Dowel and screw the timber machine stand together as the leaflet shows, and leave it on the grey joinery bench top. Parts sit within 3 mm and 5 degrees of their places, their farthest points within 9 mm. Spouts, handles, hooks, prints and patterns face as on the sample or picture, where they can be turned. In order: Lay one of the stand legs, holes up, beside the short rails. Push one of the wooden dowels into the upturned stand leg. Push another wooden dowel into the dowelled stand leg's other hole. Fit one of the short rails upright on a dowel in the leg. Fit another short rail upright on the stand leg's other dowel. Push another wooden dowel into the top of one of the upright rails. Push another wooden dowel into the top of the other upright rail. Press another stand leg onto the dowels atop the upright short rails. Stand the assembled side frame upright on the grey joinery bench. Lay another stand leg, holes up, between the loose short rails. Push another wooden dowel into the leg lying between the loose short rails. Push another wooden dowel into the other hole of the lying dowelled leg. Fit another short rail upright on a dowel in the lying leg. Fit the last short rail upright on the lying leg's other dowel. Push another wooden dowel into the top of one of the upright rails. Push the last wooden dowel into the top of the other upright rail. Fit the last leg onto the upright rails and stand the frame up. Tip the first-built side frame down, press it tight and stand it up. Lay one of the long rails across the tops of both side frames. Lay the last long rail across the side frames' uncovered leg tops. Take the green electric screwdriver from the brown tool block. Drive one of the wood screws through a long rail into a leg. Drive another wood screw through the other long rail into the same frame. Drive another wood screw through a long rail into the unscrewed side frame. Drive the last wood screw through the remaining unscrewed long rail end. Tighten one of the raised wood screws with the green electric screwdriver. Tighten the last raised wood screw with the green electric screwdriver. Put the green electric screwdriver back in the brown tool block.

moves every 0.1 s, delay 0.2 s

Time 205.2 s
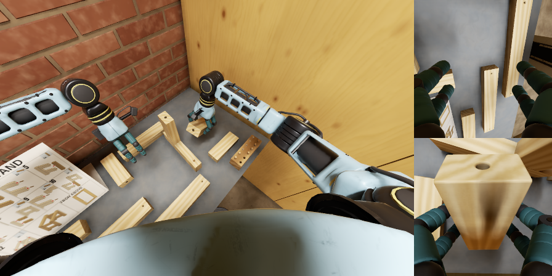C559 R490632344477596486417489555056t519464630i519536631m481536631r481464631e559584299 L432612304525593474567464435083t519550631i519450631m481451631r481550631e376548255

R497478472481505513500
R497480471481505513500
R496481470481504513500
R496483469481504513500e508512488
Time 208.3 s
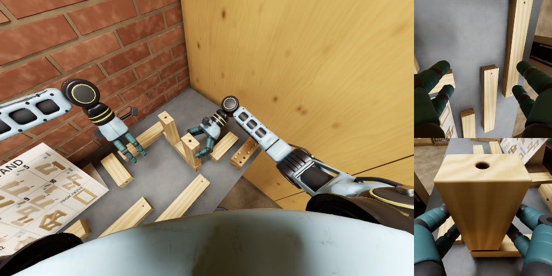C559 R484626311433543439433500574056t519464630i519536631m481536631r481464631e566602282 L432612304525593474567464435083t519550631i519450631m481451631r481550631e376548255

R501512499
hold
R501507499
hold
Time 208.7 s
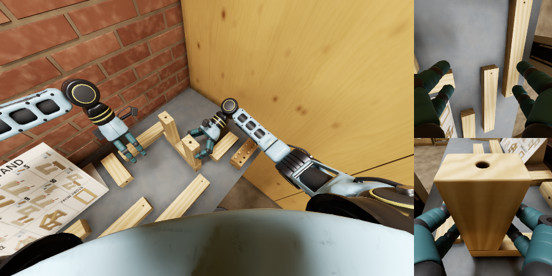C559 R484629312433542439433499574056t519464630i519536631m481536631r481464631e565602283 L432612304525593474567464435083t519550631i519450631m481451631r481550631e376549256

hold
R501503499t500518497i500471493m500470493r500528493
R501500499t500506499i500490499m500490499r500510499
Rt500499500i500501500m500501500r500499500
R501500498t500497500i500503500m500503500r500497500
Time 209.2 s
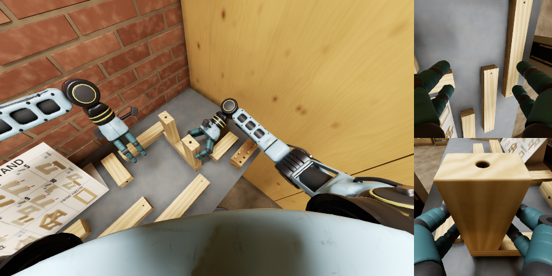C559 R484629312433542439433499574057t519463630i519537631m481537631r481463631e565602283 L432612304525593474567464435083t519550631i519450631m481451631r481550631e377549256

Rt500496500i500505500m500505500r500495500
Rt500492500i500508500m500508500r500492500
R501499499t500494501r500494500
Ri500504500m500504500
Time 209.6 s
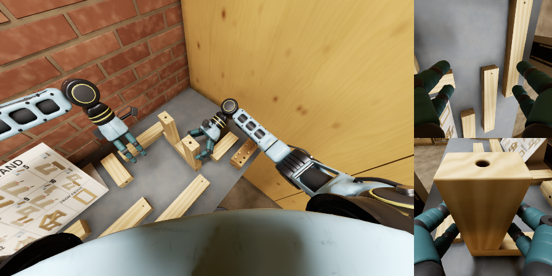C559 R484629311433543439433500574065t519460630i519541631m481541631r481460631e566602282 L432612304525593474567464435083t519550631i519450631m481451631r481550631e376548255

Ri500501500m500501500
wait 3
R510493507
R520488516501499500500
R528483523503498499500
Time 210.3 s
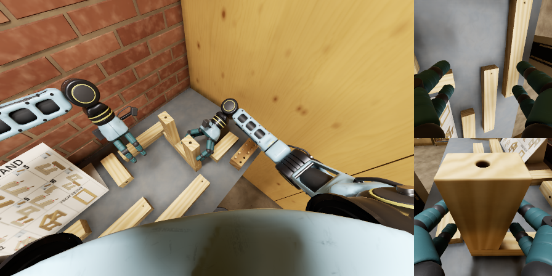C559 R484629311433543439433500574075t519455631i519545631m481545631r481455631e566602282 L432612304525593474567464435083t519550631i519450631m481451631r481550631e376548255

R530483524507497498500
R528486520512495495500
R527490515517493493500t500506500i500494500m500494500r500507500
R526495511520492492500t500512500i500488500m500488500r500513500
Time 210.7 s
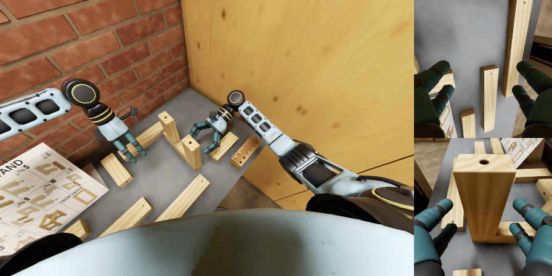C559 R493624319435547440431497572075t519455631i519545631m481545631r481455631e569597287 L432612304525593474567464435083t519550631i519450631m481451631r481550631e376548255

R527499509521492492500t500512500i500488500m500488500r500513500
R528502507521491492500t500512500i500488500m500488500r500512500
R528503505521491492500t500512500i500488500m500488500r500512500
R528504504521491491500t500512500i500488500m500488500r500512500
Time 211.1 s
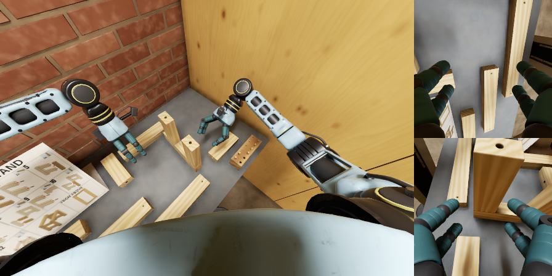C559 R502623324445566448424488564053t519466631i519535631m481535631r481466631e576594288 L432612304525593474567464435083t519550631i519450631m481451631r481550631e376548255

R528505503521492491500t500512500i500488500m500488500r500512500
R528505503521492491500t500506500i500493500m500495500r500505500
R528505502521491492500t500504500i500495500m500495500r500505500
R528506501520491491500t500504499i500495499m500495499r500505499
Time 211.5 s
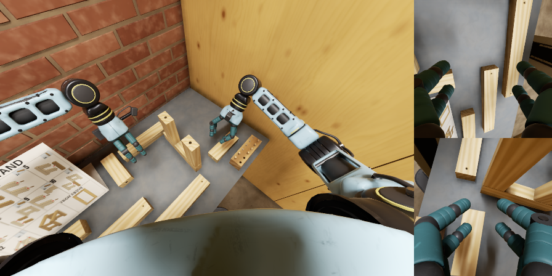C559 R512625326458582462416481552025t519480631i519522631m481522631r481479631e584591287 L432612304525593474567464435083t519550631i519450631m481451631r481550631e376548255

R528506501520491491500t500513495i500482493m500481493r500518493
R528507500520491491500t500505498i500493498m500493498r500506498
R528506499521491491500t500497501i500502501m500502501r500497501
R528507498520491491500r500492504
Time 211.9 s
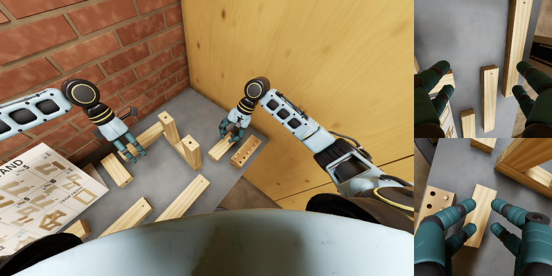C559 R521627327469592478410479539013t519486630i519515630m481515630r481486630e590589284 L432612304525593474567464435083t519550631i519450631m481451631r481550631e376548255

R528507497521491491500
R528509496520491491500
R527510494520491490500
R526512493520491490500
